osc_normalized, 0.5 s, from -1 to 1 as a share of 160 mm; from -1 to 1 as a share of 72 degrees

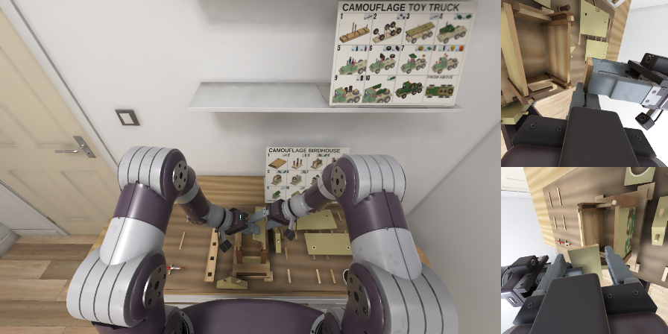R 407 -32 226, 9 67 -73, 10 -74 -67, 73. L 373 -8 225, 10 -74 -66, -9 -67 74, 7. Base. Camera 25 2 867, 73 1 -69, 2 -100 0

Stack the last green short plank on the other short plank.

[-0.075, -0.510, 0.109, 0.000, 0.000, 0.000, -0.55, 0.146, 0.000, -0.027, 0.103, 0.178, 0.177, 1.00, 0.000, 0.000, 0.000]
